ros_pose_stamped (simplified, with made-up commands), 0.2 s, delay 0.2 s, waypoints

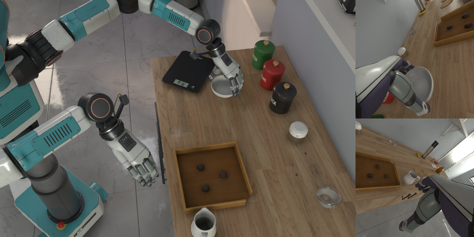R 555 75 204, 0 0 -100, 100 0 0, 93, tips 15 -10 122, 21 103 119, 4 105 123, -13 105 119, -28 101 98. L 541 571 95, 1 1 -100, -100 8 -1, 93, tips 15 10 121, 22 -101 120, 4 -100 123, -13 -98 119, -28 -95 102. Camera 928 -247 1027, -37 50 -79, 80 60 0
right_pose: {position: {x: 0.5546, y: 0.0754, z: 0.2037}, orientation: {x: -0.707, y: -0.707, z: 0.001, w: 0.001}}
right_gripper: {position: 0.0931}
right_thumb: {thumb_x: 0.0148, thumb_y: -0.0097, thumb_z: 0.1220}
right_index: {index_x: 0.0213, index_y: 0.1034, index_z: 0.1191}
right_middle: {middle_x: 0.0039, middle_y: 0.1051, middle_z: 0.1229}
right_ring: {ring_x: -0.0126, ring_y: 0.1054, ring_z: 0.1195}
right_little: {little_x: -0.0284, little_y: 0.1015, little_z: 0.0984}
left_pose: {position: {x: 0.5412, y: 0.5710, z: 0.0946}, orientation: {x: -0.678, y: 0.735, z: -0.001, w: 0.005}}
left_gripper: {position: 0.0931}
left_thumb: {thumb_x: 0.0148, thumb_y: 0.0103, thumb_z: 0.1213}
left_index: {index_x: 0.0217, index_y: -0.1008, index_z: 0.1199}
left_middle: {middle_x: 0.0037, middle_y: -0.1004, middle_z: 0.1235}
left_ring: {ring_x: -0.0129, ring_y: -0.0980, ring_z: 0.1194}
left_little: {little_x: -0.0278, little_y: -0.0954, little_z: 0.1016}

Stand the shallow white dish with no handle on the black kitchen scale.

right_pose: {position: {x: 0.5547, y: 0.0757, z: 0.2037}, orientation: {x: -0.707, y: -0.707, z: 0.000, w: 0.000}}
left_pose: {position: {x: 0.4534, y: 0.6053, z: 0.0946}, orientation: {x: -0.644, y: 0.765, z: -0.001, w: -0.001}}
left_gripper: {position: 0.0807}
left_thumb: {thumb_x: 0.0137, thumb_y: 0.0023, thumb_z: 0.1213}
left_index: {index_x: 0.0203, index_y: -0.0885, index_z: 0.1226}
left_middle: {middle_x: 0.0039, middle_y: -0.0959, middle_z: 0.1241}
left_ring: {ring_x: -0.0124, ring_y: -0.0954, ring_z: 0.1203}
left_little: {little_x: -0.0278, little_y: -0.0960, little_z: 0.1013}
